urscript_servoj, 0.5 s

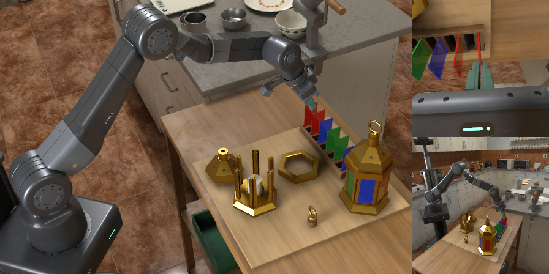R joints -52 58 52 -6 46 14, 586 547 923, 31 28 -91, -67 75 0, 2. Torso joints 437. Base. Camera 811 -728 1976, -30 68 -67, 94 33 -8
servoj([-0.9126, 1.0055, 0.9118, -0.1055, 0.8002, 0.2414])
rq_move(250)
set_torso([0.437])
set_base([0.000, 0.000, 0.0000])

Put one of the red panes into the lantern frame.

servoj([-0.9115, 0.9834, 0.9012, -0.1018, 0.8324, 0.2354])
rq_move(255)
